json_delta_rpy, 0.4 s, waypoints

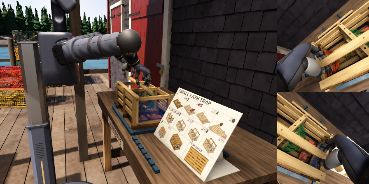R 467 -155 262, -5 0 -100, 100 -1 -5, 21, tips 15 28 124, 24 64 125, 6 64 125, -10 43 56, -22 41 51. L 469 122 262, -5 -1 -100, -100 1 5, 21, tips 15 -29 124, 24 -65 125, 7 -65 125, -10 -42 56, -22 -41 51. Base. Camera 43 -1227 545, 34 90 -27, 94 -35 2

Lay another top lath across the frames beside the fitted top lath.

{"right": {"position": {"x": 4.2, "y": -0.2, "z": -2.4}, "rotation": {"roll": 0.0, "pitch": 0.3, "yaw": 0.0}, "grip": 0.07, "thumb": {"thumb_x": 1.3, "thumb_y": 20.1, "thumb_z": -6.0}, "index": {"index_x": -1.7, "index_y": -11.6, "index_z": -3.6}, "middle": {"middle_x": -0.4, "middle_y": -9.7, "middle_z": -3.7}, "ring": {"ring_x": 0.2, "ring_y": -0.5, "ring_z": 0.0}, "little": {"little_x": 0.6, "little_y": -0.5, "little_z": 0.9}}, "left": {"position": {"x": 4.2, "y": 0.1, "z": -1.9}, "grip": 0.07, "thumb": {"thumb_x": 1.6, "thumb_y": -18.8, "thumb_z": -5.7}, "index": {"index_x": -1.2, "index_y": 8.9, "index_z": -2.7}, "middle": {"middle_x": -1.2, "middle_y": 9.9, "middle_z": -3.9}, "ring": {"ring_x": -0.1, "ring_y": -0.2, "ring_z": -0.2}, "little": {"little_x": 0.7, "little_y": 0.8, "little_z": 1.8}}, "base": {"forward": 1.6, "left": 0.0, "turn_left": 0.0}}
